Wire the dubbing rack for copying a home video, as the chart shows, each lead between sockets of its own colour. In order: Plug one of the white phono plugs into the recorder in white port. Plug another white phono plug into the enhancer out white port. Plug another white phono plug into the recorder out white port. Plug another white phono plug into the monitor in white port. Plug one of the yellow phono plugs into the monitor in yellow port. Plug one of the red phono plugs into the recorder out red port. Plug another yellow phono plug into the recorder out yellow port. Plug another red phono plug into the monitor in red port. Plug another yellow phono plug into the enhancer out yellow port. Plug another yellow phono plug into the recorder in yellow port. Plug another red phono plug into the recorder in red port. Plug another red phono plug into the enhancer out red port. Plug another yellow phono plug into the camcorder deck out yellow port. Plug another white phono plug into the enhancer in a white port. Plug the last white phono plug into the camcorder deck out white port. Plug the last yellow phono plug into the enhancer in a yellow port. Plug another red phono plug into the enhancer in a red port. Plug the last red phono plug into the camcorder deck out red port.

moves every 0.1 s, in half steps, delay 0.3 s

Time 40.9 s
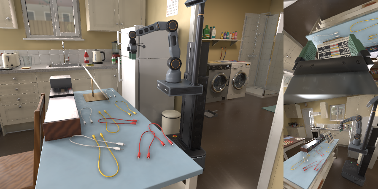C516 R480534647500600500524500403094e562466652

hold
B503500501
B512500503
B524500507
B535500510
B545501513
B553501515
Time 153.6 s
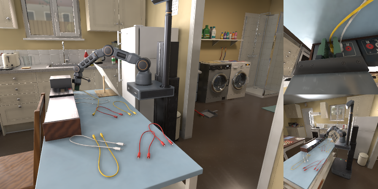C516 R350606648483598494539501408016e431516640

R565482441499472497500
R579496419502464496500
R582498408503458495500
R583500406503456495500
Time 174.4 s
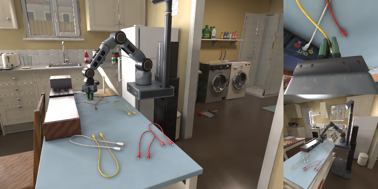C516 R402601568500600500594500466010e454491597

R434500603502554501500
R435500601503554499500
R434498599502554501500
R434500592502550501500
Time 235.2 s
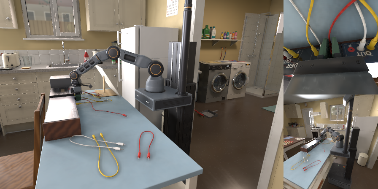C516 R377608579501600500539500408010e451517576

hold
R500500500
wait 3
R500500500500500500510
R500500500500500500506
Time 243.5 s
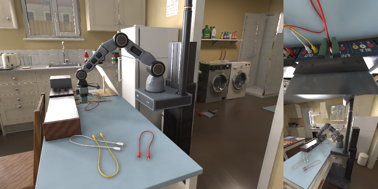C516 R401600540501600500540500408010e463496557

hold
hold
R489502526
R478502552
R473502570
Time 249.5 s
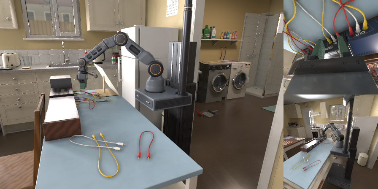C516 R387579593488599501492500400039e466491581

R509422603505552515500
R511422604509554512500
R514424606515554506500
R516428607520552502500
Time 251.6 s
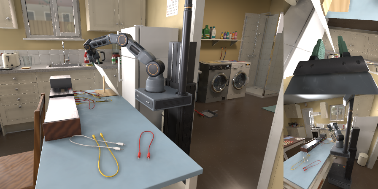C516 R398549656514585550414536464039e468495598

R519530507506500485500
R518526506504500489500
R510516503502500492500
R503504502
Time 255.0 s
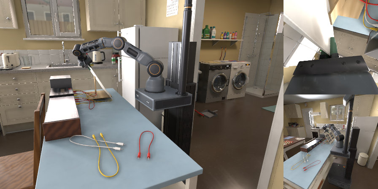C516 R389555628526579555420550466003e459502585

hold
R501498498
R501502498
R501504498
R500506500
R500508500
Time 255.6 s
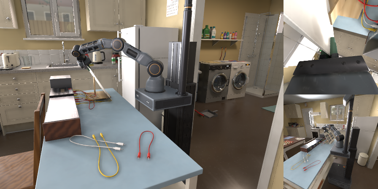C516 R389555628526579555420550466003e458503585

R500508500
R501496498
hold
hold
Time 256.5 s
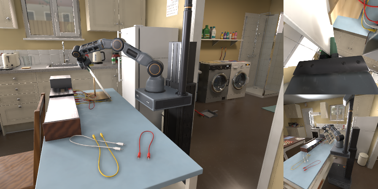C516 R389556628526579555420550466003e458503585

hold
hold
hold
hold
hold
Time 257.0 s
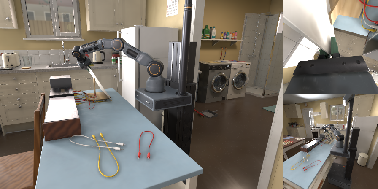C516 R389556628526579555420550466021e458503585

hold
hold
hold
R482476492496500511509
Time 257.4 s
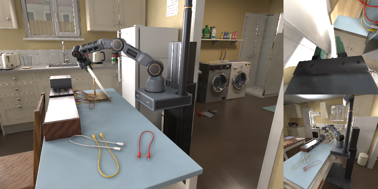C516 R389556628526579555420550466030e458503585

R466450482491500523500
R471430471487500530500
R486432457483502532489
R497464422478502538500
R500504389476500541500
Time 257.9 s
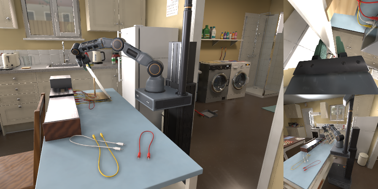C516 R384550625517584552415539464038e460500584

R508524372479500532500
R514528374483502520500
R522534376485500510500
R530538378488500500500
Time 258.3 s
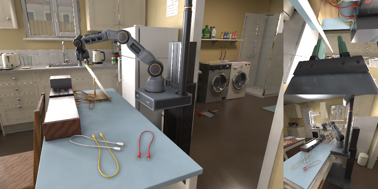C516 R384545603491593536408506461025e472485578

R536540384492500498500
R539542386493500496500
R541542387491498495500
R542544385490498497500
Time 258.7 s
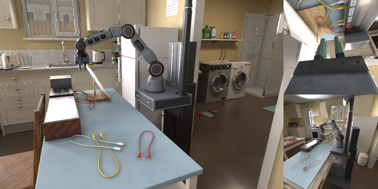C516 R389552579488595529408500461022e477481569

R544544386492500498500
R545544387493500496500
R544544389491498495500
R543544388490498497500
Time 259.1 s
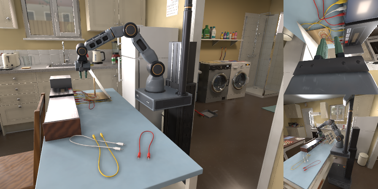C516 R400563551490597523408499461022e480480561

R544544386490500497500
R544544386493500496500
R544544386493500496500
R544544386490500497500
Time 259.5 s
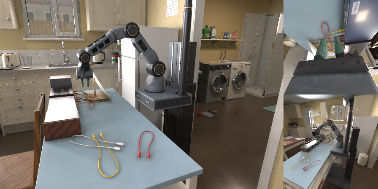C516 R410572527492598517408500460022e480482551

R545544385490498497500
R544544386490498497500
R544544386492500498500
R542542385492500498500
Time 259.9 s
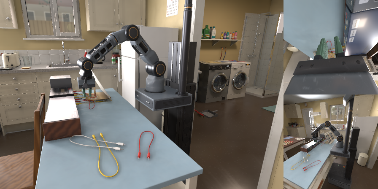C516 R420582502495599512408500460022e480487540

R542542385490498497500
R542544385490498497500
R543542388490500497500
R540540393493500496500
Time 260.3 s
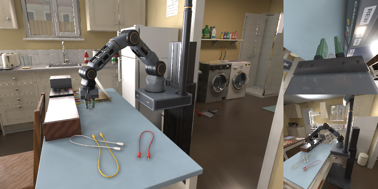C516 R429590481497600507408500460022e481497527

R531532416495498497500
R520522442494498499500
R508510470496500500500
R503504488
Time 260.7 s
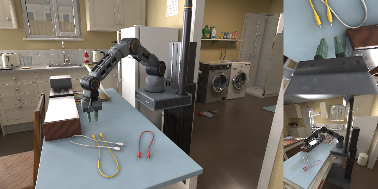C516 R439599456500600502409501459022e482509515

R500502496
hold
hold
hold
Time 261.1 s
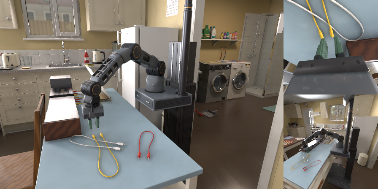C516 R440601452500600500409500459022e483512513

hold
R501522494513498505500
R503546488525496512500
R504554489522496510500
R503546495513498505500
R500532500
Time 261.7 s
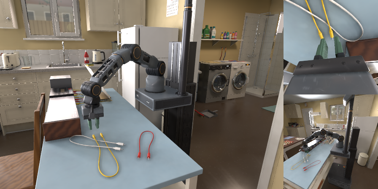C516 R440604451497600507409500458022e483519510

R498524499
R498514499
R500510500
R500508500
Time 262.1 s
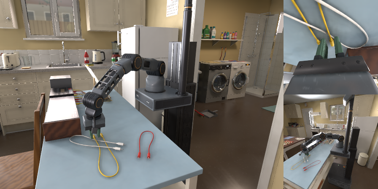C516 R441613450493599515410500457022e484527507

R500508500
hold
R500502500500500500478
hold
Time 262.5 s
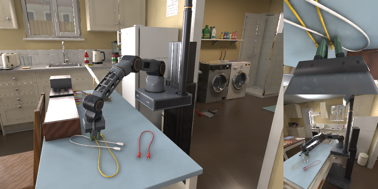C516 R441616450493599515410500457022e483529507

hold
hold
hold
hold
hold
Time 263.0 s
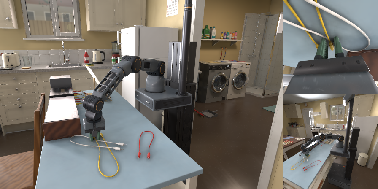C516 R441616449493599515410500457012e483529507

hold
R499474502
R499444502500498500500
R499430506500488500500
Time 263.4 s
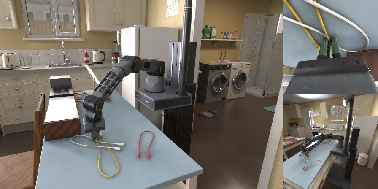C516 R441616449493599515410500457010e483529507

R497438512500472500500
R493460524502448501500
R490480533502426501500
R489492538502416501500
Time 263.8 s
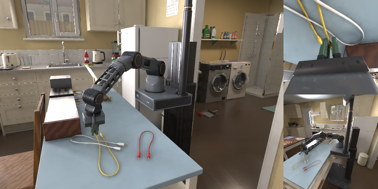C516 R440605450492599514413500451010e485518509

R489494538502414501500
R488494537502414501500
R485496533501416503500
R483496529501418503500
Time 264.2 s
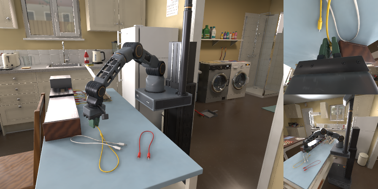C516 R438601457485598508452500413010e486506515

R479496527502424501500
R479498520502440501500
R482500510500460500500
R489498503500478500500
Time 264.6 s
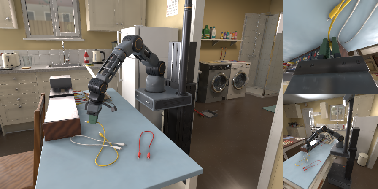C516 R434599465481598496519500402010e484499521

R494498503500490500500
R497500501500496500500
R500500500
hold
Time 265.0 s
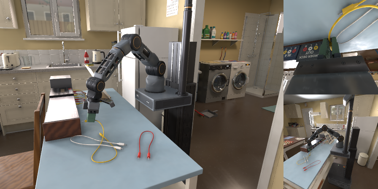C516 R431599467482598493538500407010e483499523

hold
hold
R491500523
R484502546
R477502563
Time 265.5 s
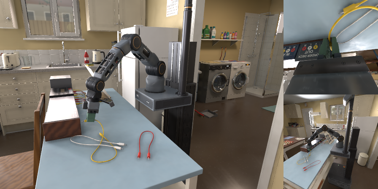C516 R431599467482598492539500408010e483499523

R475504566
R477516554
R484528535
R493532517
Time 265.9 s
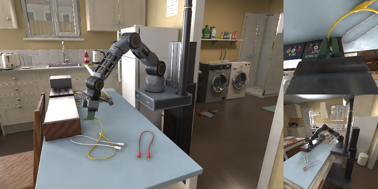C516 R427600479482598492539500408010e480495528

R495526504
R498514499
R500506500
R500502500
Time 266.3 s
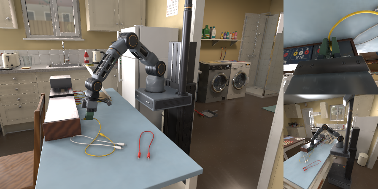C516 R424606483482598493539500408010e477498529

hold
hold
hold
hold
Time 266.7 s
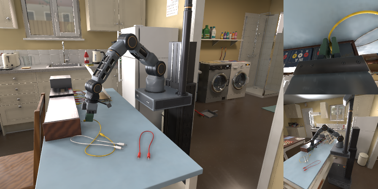C516 R424607483482598492539500408010e477499529

R498498499
R494498499499498502500
R490498497
R490500497500500500500
R490500497
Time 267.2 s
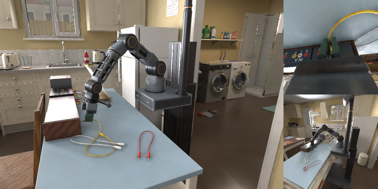C516 R423607483481598492540500408010e477499529

R490500497
R489500496
R485498494
R486498492
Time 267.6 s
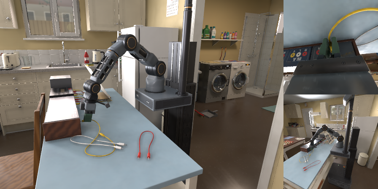C516 R422607482482598493539500408010e476500528

R486496492
R485496494
R482496492
hold
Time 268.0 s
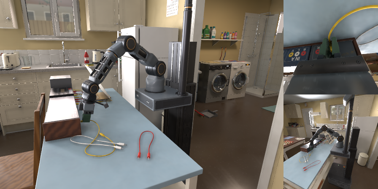C516 R420607482483598493539500408010e475501528

R486496492
hold
hold
R495496497
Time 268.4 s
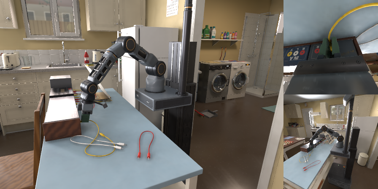C516 R419607481483598493539500408010e475502528

R501496498
hold
hold
R500500500500500500500
hold
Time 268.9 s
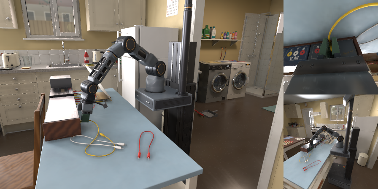C516 R419607481482598493539500408010e475502528

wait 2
R500500500500500500510
R502500501500500500506
hold
R500500500
hold
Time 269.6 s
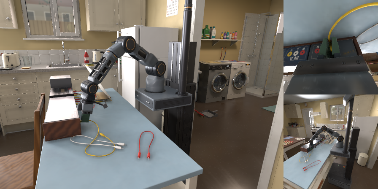C516 R419607481482598493539500408012e475502528

hold
hold
hold
R506474501499498502500
